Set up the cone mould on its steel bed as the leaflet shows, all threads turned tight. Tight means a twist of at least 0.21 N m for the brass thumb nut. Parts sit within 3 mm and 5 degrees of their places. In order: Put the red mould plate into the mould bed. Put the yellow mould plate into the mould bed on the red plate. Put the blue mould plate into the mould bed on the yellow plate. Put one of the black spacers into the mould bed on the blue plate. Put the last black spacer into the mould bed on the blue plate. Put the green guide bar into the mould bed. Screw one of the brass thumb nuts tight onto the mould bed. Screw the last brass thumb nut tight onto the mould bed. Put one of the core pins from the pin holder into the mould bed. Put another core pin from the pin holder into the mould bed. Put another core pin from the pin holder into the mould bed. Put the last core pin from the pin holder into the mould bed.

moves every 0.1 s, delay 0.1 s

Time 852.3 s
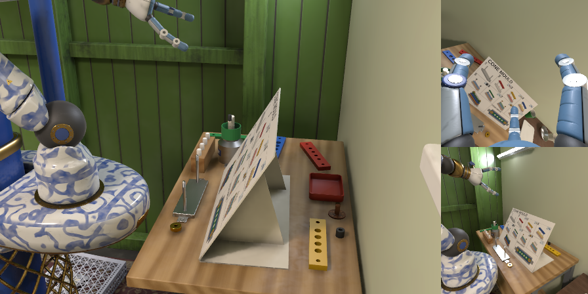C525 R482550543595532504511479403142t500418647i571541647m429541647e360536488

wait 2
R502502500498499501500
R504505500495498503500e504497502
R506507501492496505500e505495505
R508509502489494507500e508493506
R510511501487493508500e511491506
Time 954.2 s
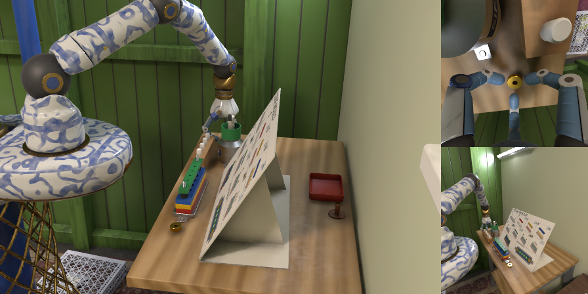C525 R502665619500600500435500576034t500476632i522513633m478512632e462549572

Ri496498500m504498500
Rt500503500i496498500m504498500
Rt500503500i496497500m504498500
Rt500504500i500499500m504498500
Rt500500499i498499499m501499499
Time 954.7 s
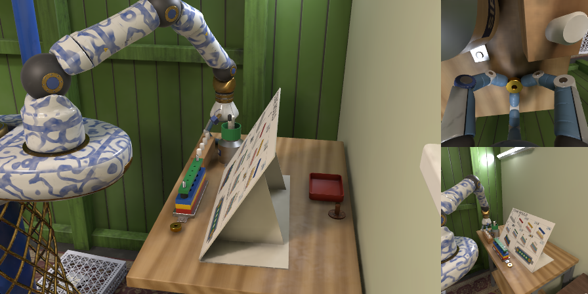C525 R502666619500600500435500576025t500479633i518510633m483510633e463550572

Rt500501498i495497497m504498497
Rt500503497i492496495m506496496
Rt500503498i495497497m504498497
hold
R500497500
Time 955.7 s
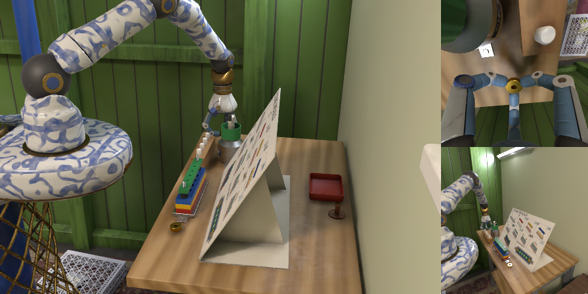C525 R500654618503600498429503570023t500479632i516510632m483509632e457537569

R475459474494476493500t500504498m506497497
R477466463494475494500i494496496
R481473455494475496500
R484482449495476498500
R487489446496477500500
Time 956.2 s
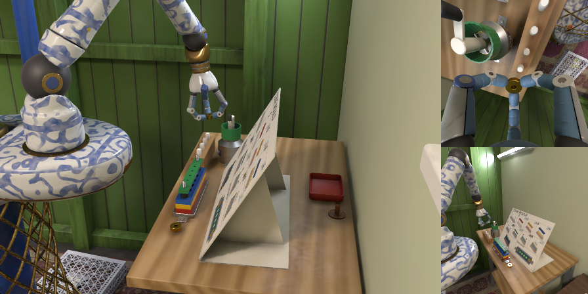C525 R489636600517598494407518532023t500479632i516509632m484509632e442515555

R490496444497478503500
R492502444498477506500
R493507445499477508500
R493509445499477509500
R492509449500478509500
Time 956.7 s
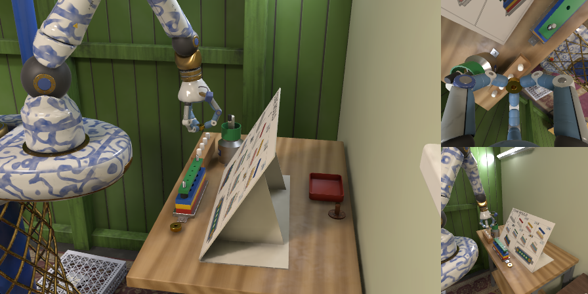C525 R484636570511599498401510490023t500479632i516509632m484509632e441509535

R492509455500480508500
R495507468500485506500
R497504480501491504500
R498502491500496502500
hold
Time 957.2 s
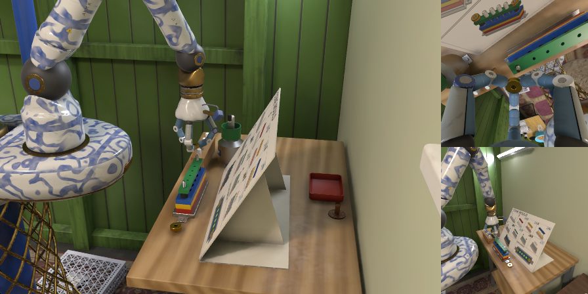C525 R481640552500600500407500463023t500479632i516509632m484509632e443511523

R500500500
hold
hold
hold
hold
R501500499
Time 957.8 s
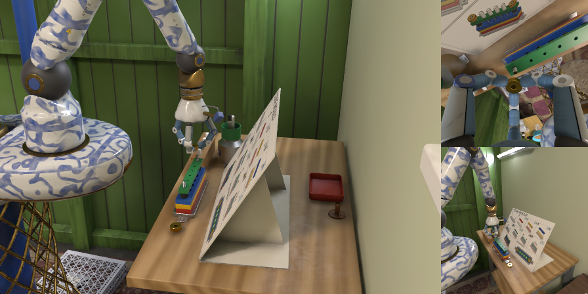C525 R481640552500600500407500463023t500479632i516509632m484509632e443511523

R502501497
R503501496500500499500
R503501497
R503501497
R503501497
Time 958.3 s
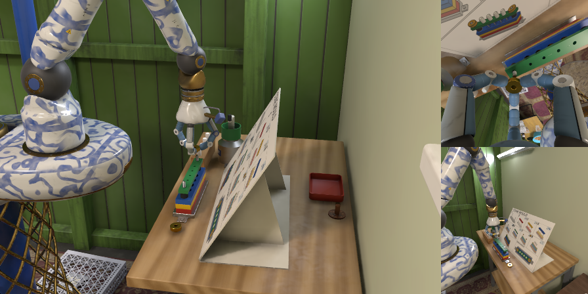C525 R482641550501600500407501463023t500479632i516509632m484509632e444511523

R503502497501500499500e503502492
R502502497e503503491
R501503497
R500504499
R500504500
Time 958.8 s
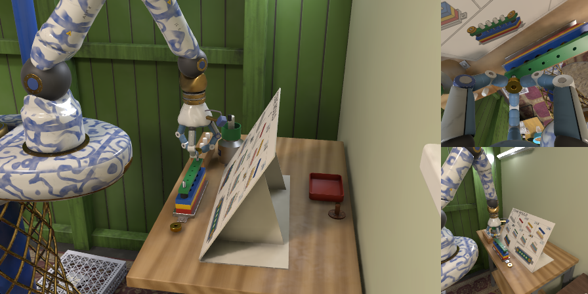C525 R484642549502600501407502463023t500479632i516509632m484509632e445512520

R500504500
R500505500
R500505500
R500505500
R500504500
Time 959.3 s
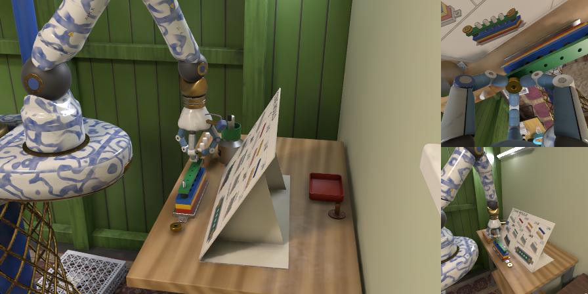C525 R484645549502600501407502463023t500479632i516509632m483509632e447514521

R500502500
hold
R500500500
Ri495496497m506497497
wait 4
R500500500500523500500t500505497i494495496m507496496
R500500500501547500500t500506497i493495496
R500500500501556500500m507495496
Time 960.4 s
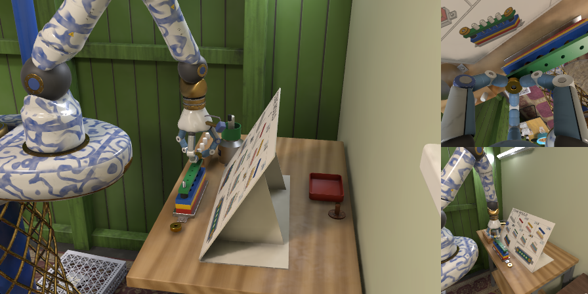C525 R483645549502600500401502485023t500479632i517508632m484509631e447513524

R500500499501556500500
R500500499501556500500
R500500499501556500500
R500500499501556500500
R500500499501557500500
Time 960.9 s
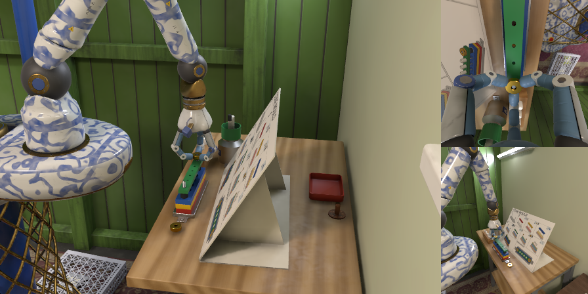C525 R483645549502600500437501578022t500480632i516509632m483509632e445512532

R500500499501556501500
R500500499502556501500e497500517
R500500499501556500500
R500500499501556500500
R499500499501556500500
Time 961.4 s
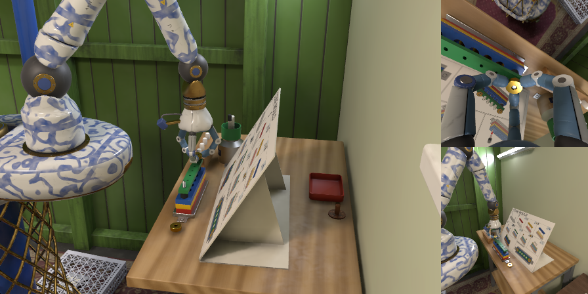C525 R484645549502600500536499593022t500480632i516509632m483509632e443512541

R499500499501556500500
R499500500501556500500
R499500500502556500500
R499500500502556500500
R499500500501556501500
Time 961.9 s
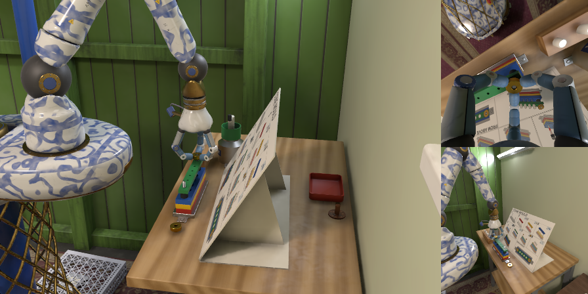C525 R484645549502600501599498515022t500480632i517509632m484509632e441512549

R499500500501556501500
R499500500501556500500
R499500500501556500500e495505520
R499500501501556500500
R499500501501556500500
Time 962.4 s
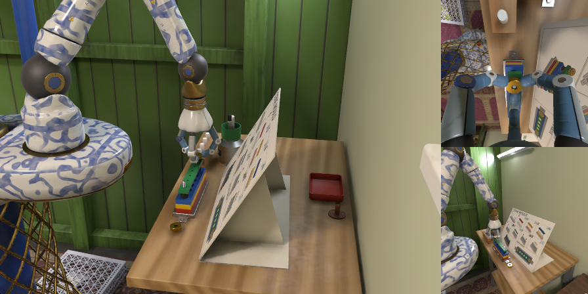C525 R484646549501600500562499422022t500480632i517509632m484509632e439515558

R500500501501555500500
R500500501501556500500
R500500501501556500500i492496495m507494495
R500500501501556500500e495510522
R500500501501556500500
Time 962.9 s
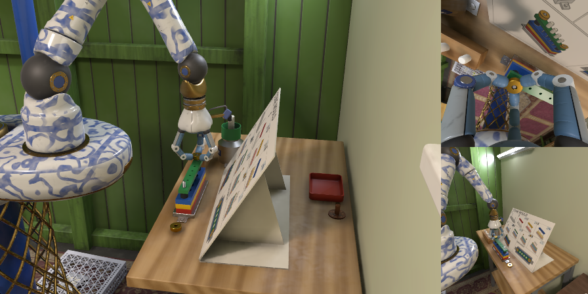C525 R483646549502600500464501407022t500480632i517509632m484509632e436518568

R500500501501556500500
R500500501502556501500
R500500501501557501500e496514521
R500500501501556501500t500503498i494497496m505496496
R500500501501556500500t500501499i498499499m502499499
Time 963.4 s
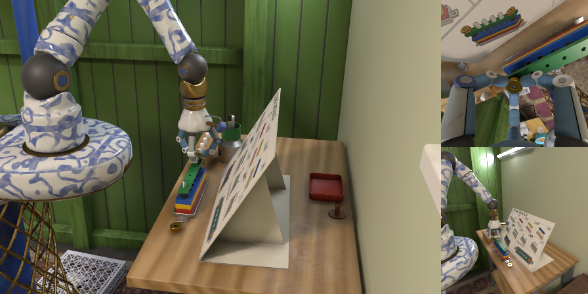C525 R483646549501600500401501485022t500480632i517509632m484509632e434525579

R500500500501552500500t500499500i500501500m499500500e496515518
R500500500501533500500t500499500i501501500m499500500
R500500500500512500500t500498500i501501500m498500500
Rt500498500i501501500m498501500
R500500500t500497500i502502500m497502500
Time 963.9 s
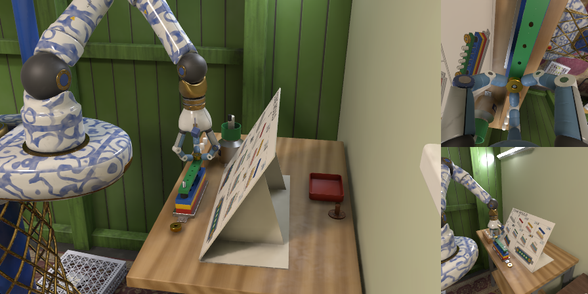C525 R483646549502600500410502544027t500478632i519510632m482510632e433528584

Rt500498500
R500500500500496501500
R500500500499477500500m499501500
R500500500499456500500
R500500499499446500500
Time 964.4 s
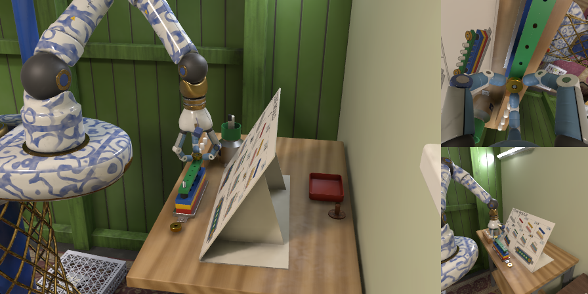C525 R484646549502600500403502522032t500476632i521512633m479512632e434526581

R500500499499444500500
R500500500499444499500e503488483
R500499500499443499500
R500499500499444500500
R500500500499444500500
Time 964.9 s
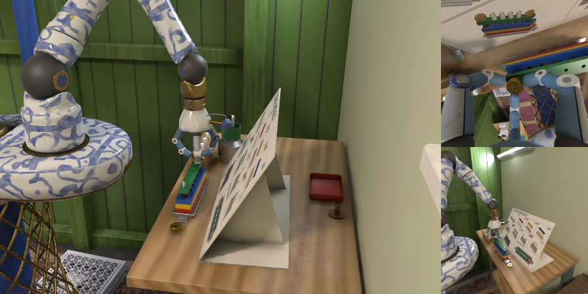C525 R484646549502600500432501427033t500475632i521512633m479512632e436520571

R500500500499444500500
R500500500499444500500
R500499500499444499500
R500500500499444499500
R500500499499444500500
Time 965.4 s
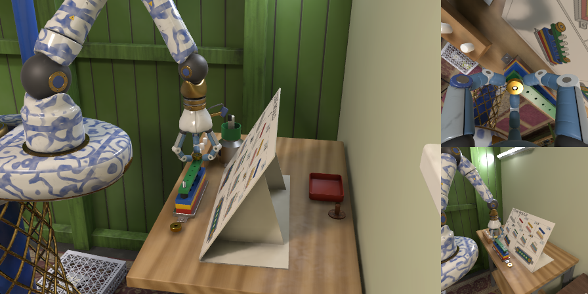C525 R484646549502600500529500404033t500475632i521512633m479512632e439515560

R500500499499444500500
R499499500499444500500e503496485
R500499500499444500500
R500500500499444500500
R500500499499444500500
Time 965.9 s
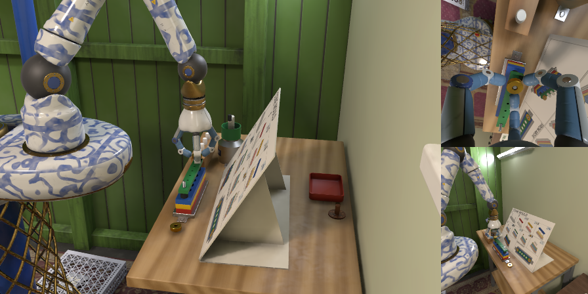C525 R484646549502600500597498478033t500475632i521512633m479512632e441513551

R500500500499444500500
R500500500499445500500
R500500500499444500500
R500500500499445500500
R500500500499444500500
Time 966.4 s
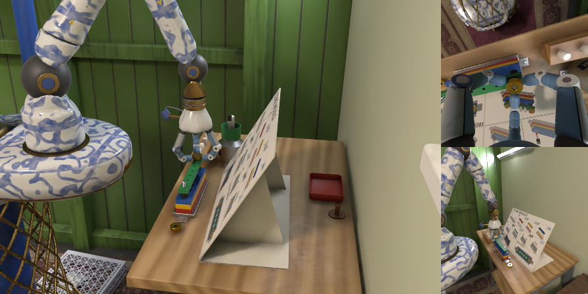C525 R484646549501600500575499566033t500475632i521512633m479512632e443512544

R500500500499444500500
R500499499499444500500
R499500499499445500500e502500488
R500500500499445499500
R500500501499444500500
